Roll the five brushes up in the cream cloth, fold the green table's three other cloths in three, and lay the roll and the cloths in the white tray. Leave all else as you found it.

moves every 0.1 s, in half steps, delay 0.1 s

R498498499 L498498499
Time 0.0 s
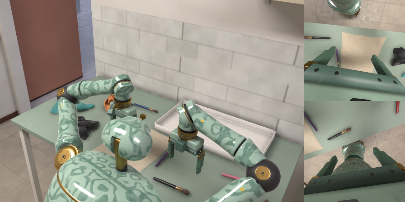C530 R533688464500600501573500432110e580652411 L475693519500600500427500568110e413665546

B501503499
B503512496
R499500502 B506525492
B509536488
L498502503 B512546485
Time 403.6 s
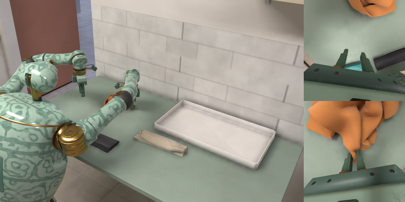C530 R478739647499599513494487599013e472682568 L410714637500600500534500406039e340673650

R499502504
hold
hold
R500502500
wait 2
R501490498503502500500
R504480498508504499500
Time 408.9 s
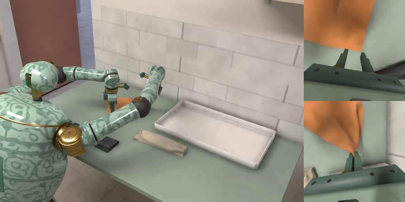C530 R507717631491592537544470585003e492675541 L454730616498600507518507402039e384679627

hold
hold
L498498499
L500500497
L500508497500498500500
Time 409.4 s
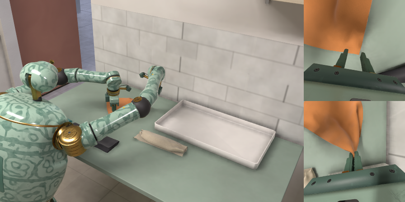C530 R507717631492592537544470585003e492675541 L456731616498600507517508402039e385680625

L500518497
L500528497501498498500
L500532497501498498500
L498526499
L498518499
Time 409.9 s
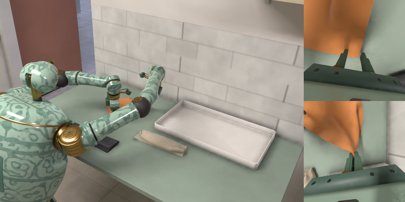C530 R507717631492592537544470585003e492675541 L456738615499600508519508402039e385683626

L500510500
L500504500
L498500499
hold
hold
hold
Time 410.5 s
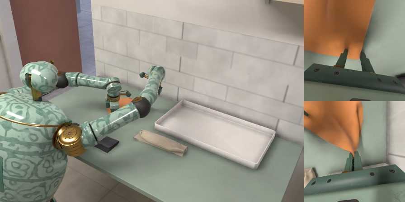C530 R507717631492592537544470585003e492675541 L456740615499600508519508402039e385685627

L498500499
L498502499
L500504500
L500504500
L498504499
L498502499
L498504499
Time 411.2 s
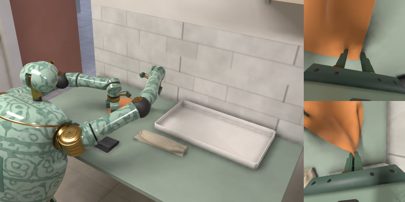C530 R507716631492592537544470585003e492675541 L456741615499600508519508402038e385686627

L498504499500500500495
L499504502
L496504505500500500494
L498502506500500500494
L498502506502500501494
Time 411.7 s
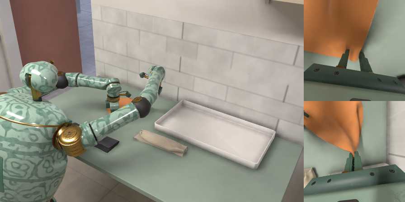C530 R507717631491592537544470585003e492675541 L456741616499600508519508402028e385686627

L498504506502500501495
L496504505500500500494
L498502506498500499494
L498504506500500500494
L498504506500500500495
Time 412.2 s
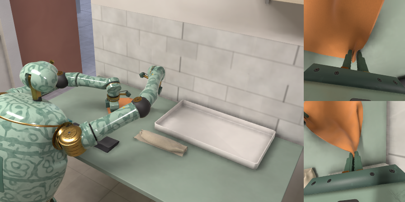C530 R507716631492592537544470585003e492675541 L456741617499600508519508402013e385686627

L498504506500500500496
L498504506499500502496
L498502506499500502497
L498504506
L498504506
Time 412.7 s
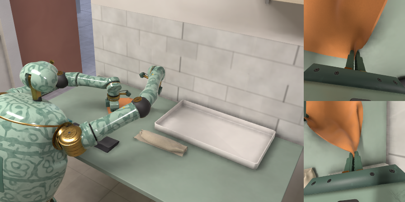C530 R507717631492592537544470585003e492675541 L456741618498600508518508402005e385686627

hold
L498504503500500500497
hold
hold
L499502502500500500504
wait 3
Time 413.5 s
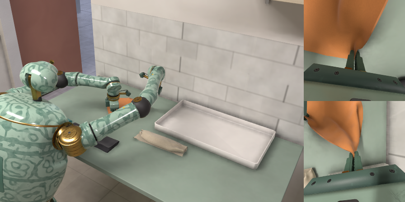C530 R507716631492592537544470585003e492675541 L455741619498600508518508402005e384686628

R498492499498500499500 L499488502
R498486499497498498500 L499472504500504500500
R495478496495498496500 L500454507500508500500
R494474495496498495500 L497442510500510500500
R491470496496498495500 L493438512501510498500
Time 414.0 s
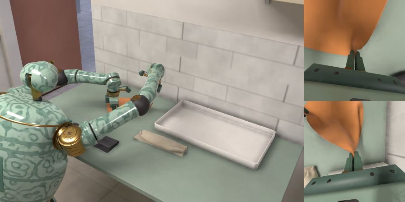C530 R506713631493593535542471586003e491674542 L455734620499600508514508401005e384682627

R489468494498498496500 L488438513503512500500
R486466495498498496500 L484442515503514500500
R486468492 L481444518502516501500
R483466492498500496500 L479444522502516501500
R483466492 L477446520504516501500
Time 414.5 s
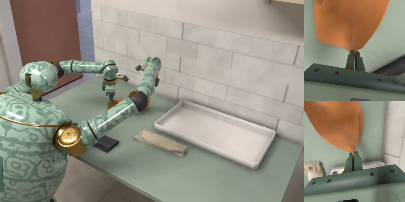C530 R503705629496594533540471587003e489668542 L452718625500599510502510401005e380672628

R480466493497498498500 L476446522504516501500
R480466493497498498500 L476446522503516500500
R479464494498500496500 L476446525503516500500
R478464493498502496500 L476446525503516500500
R476462492498502496500 L476448525503516500500
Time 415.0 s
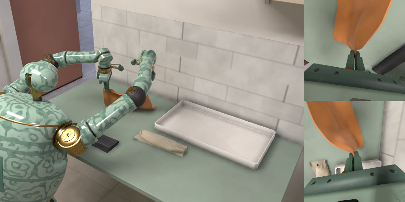C530 R498696628499595532538471588003e487662541 L446704632502599513487514402005e373662630

R475462494497504498500 L477448528504516501500
R472462494497506498500 L477448530504516501500
R471462496498506496500 L477450528504516498500
R469462494498506496500 L476452529504516498500
R468460496497508498500 L474450531504516498500
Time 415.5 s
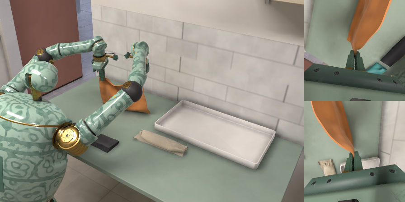C530 R491686626504595530541471586003e483656541 L440690640506599516472517405005e366654630

R467460498497508498500 L476450529503516500500
R465458496495510496500 L476450529504516501500
R465458496495510496500 L474452528506516499500
R464458498497508498500 L472450527504518498500
R463456500497508498500 L471452528504516498500
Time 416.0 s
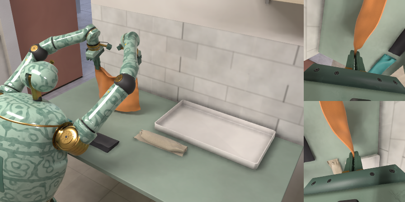C530 R482675626509596526548473584003e475648543 L433677648509598519458521411005e360648628

R462456501495510496500 L472452527505516496500
R460456503495512496500 L472452527505516496500
R459458504497512498500 L474454525504514498500
R468466503497508498500 L480464520504512498500
R479476502498506499500 L486474512503508500500
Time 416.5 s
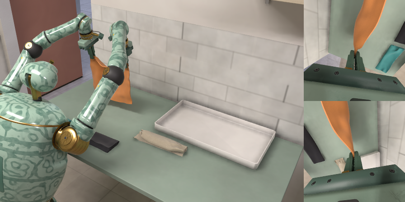C530 R472663627514597522555474580003e463642548 L426664656514597520447525419005e355643627

R487488500 L492488507503504500500
hold
R498498499 L500498497
hold
hold
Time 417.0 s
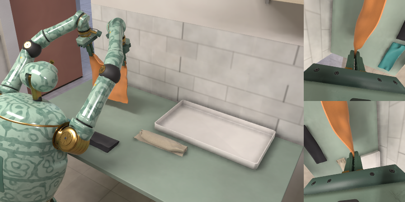C530 R469661627515597521556475579003e459641550 L425662657515596521445526421005e354642627

hold
hold
hold
hold
hold
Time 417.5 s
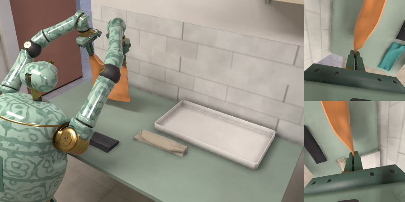C530 R469661627515597521556474579003e459641550 L425662657515596521445526421005e354642627

hold
hold
hold
hold
hold
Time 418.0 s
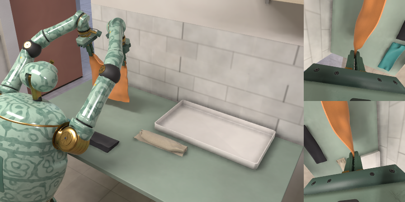C530 R469661627515597521556475579003e459641550 L425662657515597521445526421005e354642627

hold
hold
hold
hold
hold
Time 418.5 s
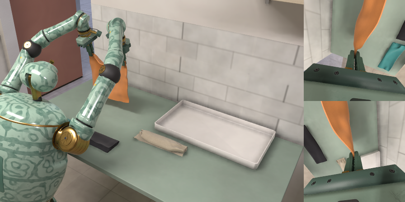C530 R469661627515597521556474579003e459641550 L425662657515597521445526421005e354642627

hold
hold
hold
hold
hold
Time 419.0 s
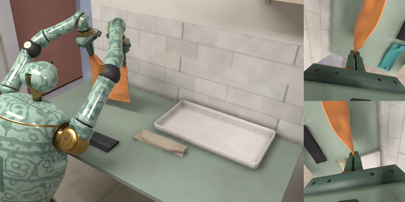C530 R469661627515597521556474579003e459641550 L425662657515597521445526421005e354642627

hold
hold
hold
hold
hold
hold
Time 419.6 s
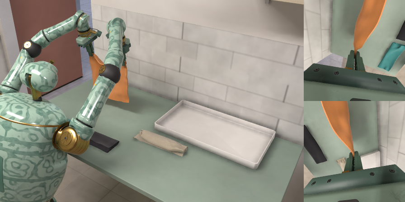C530 R469661627515597521556475579003e459641550 L425662657515597521445526421005e354642627

hold
hold
hold
hold
hold
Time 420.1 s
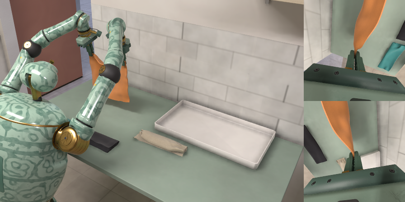C530 R469661627515597521556475579003e459641550 L425662657515597521445526421005e354642627

hold
hold
hold
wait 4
R500498497 L497498500
R502498497
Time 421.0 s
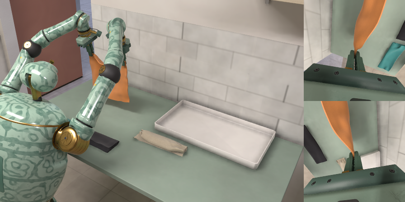C530 R469661627515597521556474579003e459641550 L425662657515597521445526421005e354642627

R504498495 L496498502
R504500495 L494498501
R502498497 L494498501
R502498497 L494498501
R504498495 L496498502
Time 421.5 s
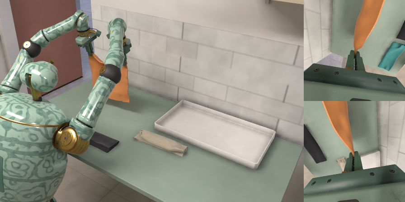C530 R470661626515597521556474579003e460641550 L424662658515596521445526421005e353642627

R504498495 L496498502
R502498494
R502500494 L494500501
R502498497 L494498501
R502498497 L494498501
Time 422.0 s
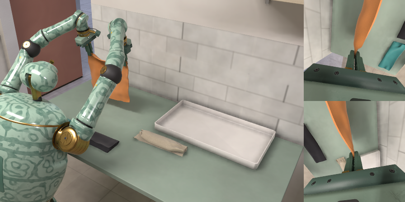C530 R471661625515597521556474579003e461640549 L423662658515596521445526421005e352642627

R502500497 L494498501
R504498495 L496498502
R504498495 L496498502
L494500501
R501498496 L494500501
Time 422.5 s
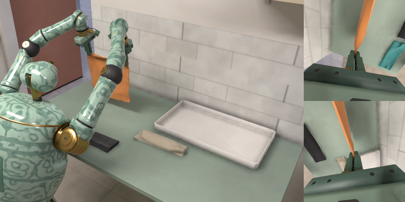C530 R473661625515597521556474579003e462640548 L422662659515596521445526421005e351642628

R504498495 L494498501
R505498494 L496498502
R498498499 L500498497
R497498500
L498498499
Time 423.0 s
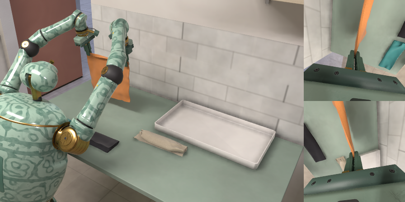C530 R473661624514597521556475579003e462640548 L421662659515597521445526421005e350642628

hold
hold
hold
R498498499 L500498497
R497498500 L501498498
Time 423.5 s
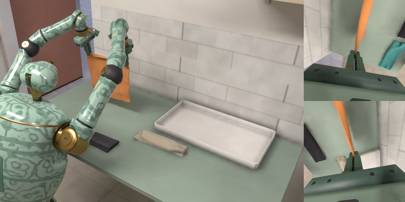C530 R473661625514597521556475579003e462640548 L421662659515596521445526421005e351642628

L501498498
hold
hold
hold
hold
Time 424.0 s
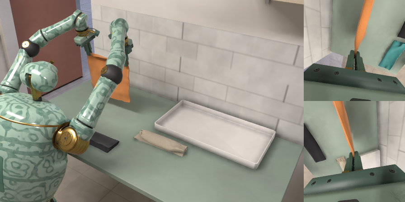C530 R473661625515597521556475579003e462640548 L422662659515596521445526421005e351642628

hold
hold
hold
hold
hold
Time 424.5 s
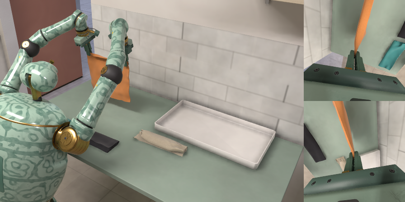C530 R473661625515597521556475579003e462640548 L422662659515596521445526421005e351642628

hold
R504508505 L504502505
R509516512 L510508513500502500500
R513526520 L516516519
R515534524500500497500 L518522523
